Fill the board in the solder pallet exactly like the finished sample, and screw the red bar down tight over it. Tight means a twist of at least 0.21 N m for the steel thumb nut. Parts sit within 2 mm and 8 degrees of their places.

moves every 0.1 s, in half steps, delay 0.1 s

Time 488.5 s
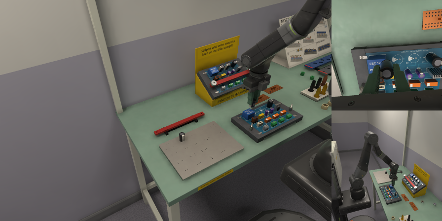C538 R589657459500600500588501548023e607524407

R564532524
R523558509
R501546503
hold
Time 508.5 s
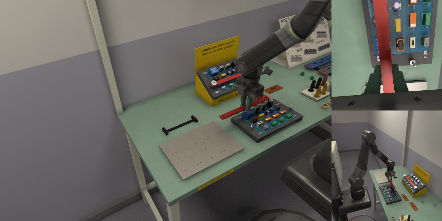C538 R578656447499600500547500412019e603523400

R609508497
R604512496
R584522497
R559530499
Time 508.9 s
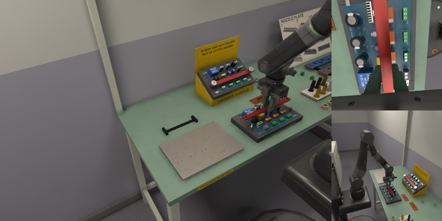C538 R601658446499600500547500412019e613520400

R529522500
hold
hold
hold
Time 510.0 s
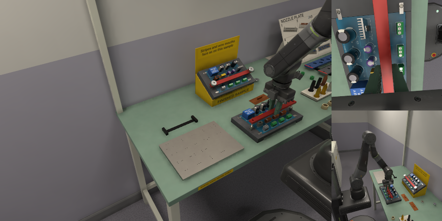C538 R606662446500600500547500412019e613522404

R500502500
R501506498
R501510498
R501510498
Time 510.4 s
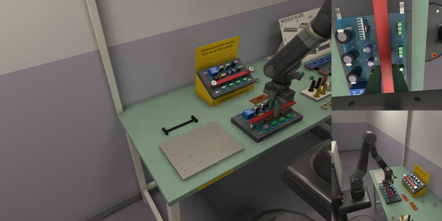C538 R606663446500600500547500412019e613522405

hold
hold
hold
R500508500
R500518500
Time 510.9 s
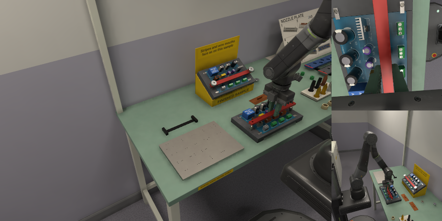C538 R606665446500600500547500412019e612523406

R500520500
R501516498
R501508498
hold
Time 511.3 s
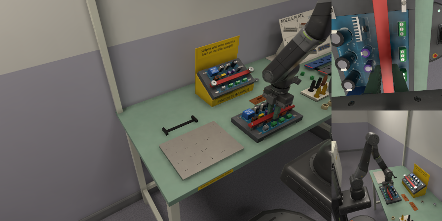C538 R606669446500600500547500412019e609525410

hold
R499500497500500500510
R500500500500500500505
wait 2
R501500498
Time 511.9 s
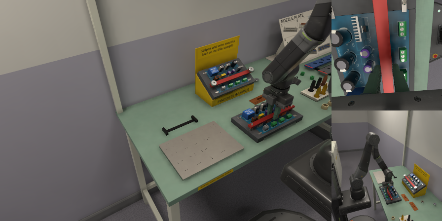C538 R606669446500600500547500412029e609525411

hold
hold
hold
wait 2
R501464498
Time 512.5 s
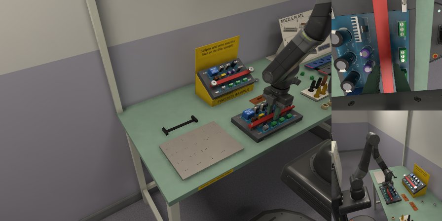C538 R606669446500600500547500412024e609525411

R502428501
R508410513500496500500
R519416532500490500520
R535442562500472500500
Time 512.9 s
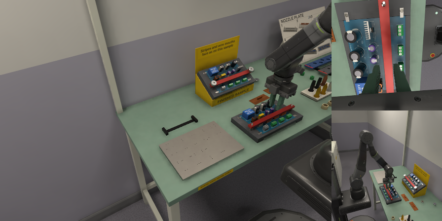C538 R607654448500600500549500413024e617520399

R547470588500452500500
R550488601500440500500
R548496603500434500500
R543500604501432498500
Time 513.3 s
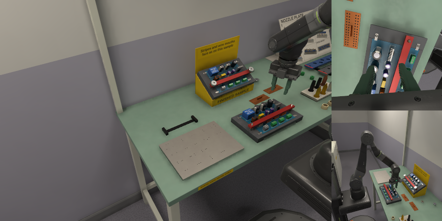C538 R617648466499600500577501436044e622520403

R538500608501432498500
R527500610501430498500
R520502610501430498500
R510504610501432498500
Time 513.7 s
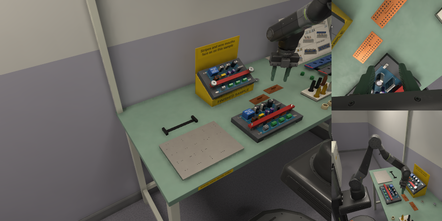C538 R625648490500600500598500483044e623526419

R501506612500432500500
R492512611502432501500
R486520606503432499500
R481528603503432499500
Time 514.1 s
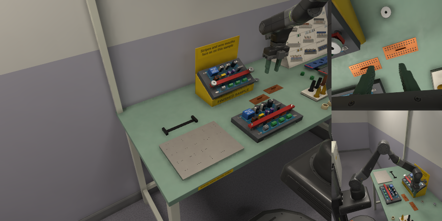C538 R625650514500600499594501533044e622537436

R477540598502432501500
R478558586502434501500
R481574571502440501500
R487578544503460499500
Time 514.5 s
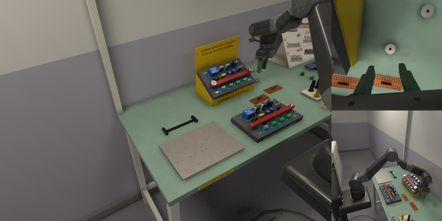C538 R621661535500600499567501574044e619553453

R492570519503480499500
R495540504503492499500
R498512499
hold
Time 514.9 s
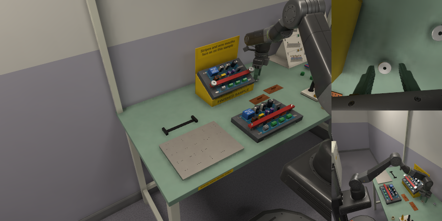C538 R619673540500600500556500583044e617564461

R499498497
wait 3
R498498496
hold
hold
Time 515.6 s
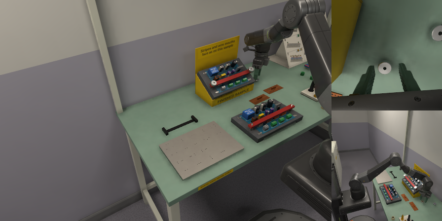C538 R619673539500600500556500583044e617564461

hold
R500512493
R501528488
R500528490
R499520494
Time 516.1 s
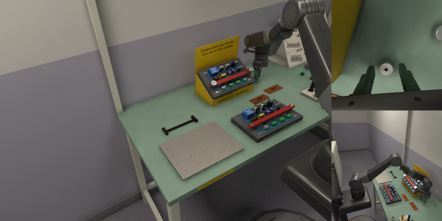C538 R619676538500600500556500583044e617565462

R499508497500500500500
hold
hold
R498498499500500500460
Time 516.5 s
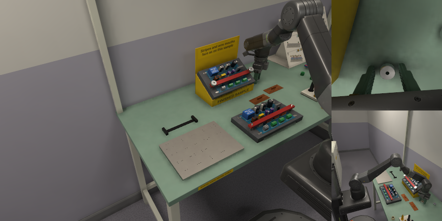C538 R619679538500600500556500583044e616566462

R498498499500500500460
R499498497500500500460
R501498498500500500464
hold
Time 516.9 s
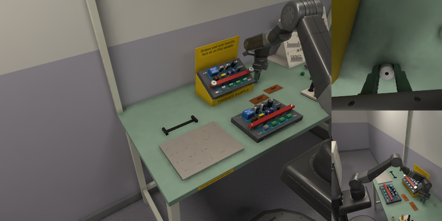C538 R619679538500600500556500583027e616566463

R499498497
hold
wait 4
R499490497
R499478497500498500500
